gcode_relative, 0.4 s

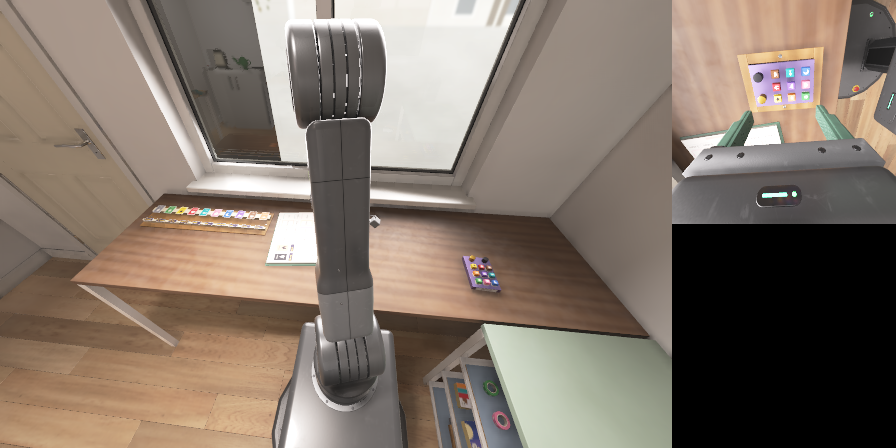R 401 25 142, 0 0 -100, -100 0 0, 90. Base. Camera -88 8 739, 71 7 -70, 10 -100 0

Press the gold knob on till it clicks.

M2
